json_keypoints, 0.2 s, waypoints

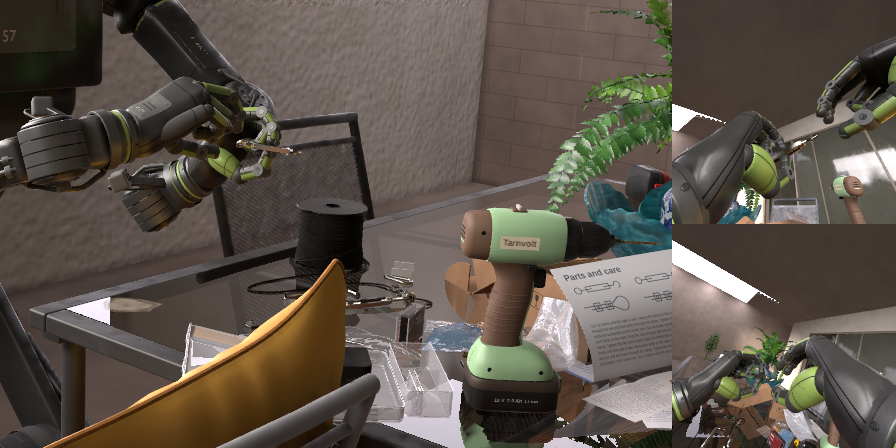R 541 -85 255, 7 88 -47, 33 42 84, 24, tips 15 27 124, 23 66 125, 6 66 125, -10 40 66, -21 39 59. L 557 8 234, 100 6 0, 2 -29 -96, 0, tips 17 -36 106, 19 -53 108, 6 -45 62, -10 -43 56, -22 -41 51. Camera 1436 -1062 481, -57 78 -24, 80 60 7
{"right": {"points": [531.9, -190.3, 311.6, 533.6, -94.1, 236.5, 548.1, -75.3, 274.0], "thumb": [14.5, 26.9, 124.1], "index": [23.4, 66.1, 125.3], "middle": [6.3, 66.5, 125.3], "ring": [-10.0, 40.2, 65.8], "little": [-21.0, 38.8, 59.2]}, "left": {"points": [436.9, 1.1, 234.1, 556.9, 5.2, 224.4, 556.6, 11.1, 243.5], "thumb": [17.2, -35.7, 106.3], "index": [18.9, -52.7, 108.4], "middle": [6.4, -45.3, 62.3], "ring": [-10.3, -43.1, 55.6], "little": [-21.9, -41.5, 50.9]}}

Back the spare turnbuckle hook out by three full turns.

{"right": {"points": [529.8, -189.0, 311.4, 534.5, -93.5, 235.6, 546.6, -74.1, 273.7], "thumb": [14.5, 27.0, 124.1], "index": [23.5, 67.0, 125.1], "middle": [6.3, 66.7, 125.3], "ring": [-10.0, 40.0, 65.2], "little": [-21.3, 39.2, 58.4]}, "left": {"points": [437.0, 1.0, 234.2, 557.0, 5.0, 224.3, 556.6, 11.0, 243.8], "thumb": [18.2, -46.6, 100.4], "index": [21.9, -40.7, 100.2], "middle": [6.4, -45.4, 62.3], "ring": [-10.6, -43.5, 55.4], "little": [-21.4, -41.1, 51.3]}}
